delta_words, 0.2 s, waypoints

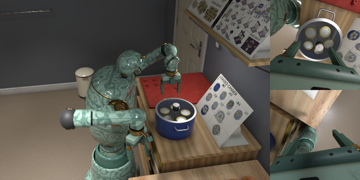R -3 905 853, 0 100 0, -57 0 -82, 110. L 205 842 1276, 1 100 -1, 99 -1 16, 90. Base. Camera 1100, -1 54 84, 100 1 0

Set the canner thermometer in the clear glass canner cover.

R right 0 tipaway 0 L left 33 up 4 away 29 tipaway 0 B500500500
